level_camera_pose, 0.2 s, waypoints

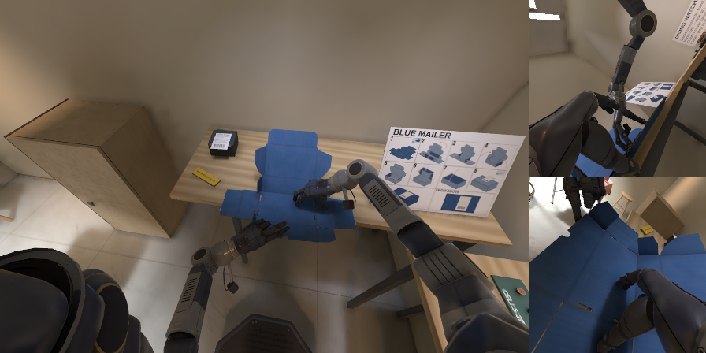R 176 650 424, -2 100 2, -97 -2 25, 95, tips 14 -10 124, 23 100 126, 6 101 124, -9 41 64, -21 40 58. L 35 621 301, 71 40 57, -54 84 8, 92, tips 16 8 124, 24 -99 126, 7 -99 126, -10 -40 66, -22 -39 60. Base. Camera 665, 0 75 66, 100 0 0
R544663356498600502403498525095t500500500i500500500m500500500r500500500l500500500 L509655325571540557446584508092t500500500i500500500m500500500r500500500l500500500 B500500500

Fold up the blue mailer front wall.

R544665356500600500403500525079t501505502i500499500m500499502r500500499 L510653327564552556439579496090t499497500i500501500l501500500
